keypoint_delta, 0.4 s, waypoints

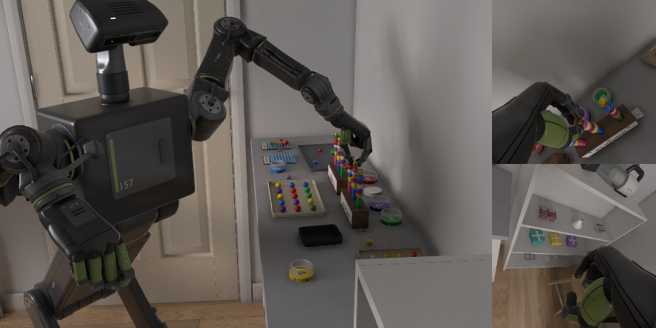R -218 420 675, 1 100 0, 82 -1 -57, 13, tips 17 27 106, 18 67 107, 7 44 74, -10 40 66, -21 39 60. L 274 497 1392, 0 100 1, -100 -1 6, 5, tips 15 -38 124, 24 -58 125, 7 -57 125, -10 -40 61, -21 -39 55. Base. Camera 660, -1 34 94, 100 4 0

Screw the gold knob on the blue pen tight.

R500500500496501502504501497t500499500i500500500m500500500r500501500l500500500 L501499500508500511492500493t501488496i499507498m499505498r500499496l500499497 B500500500
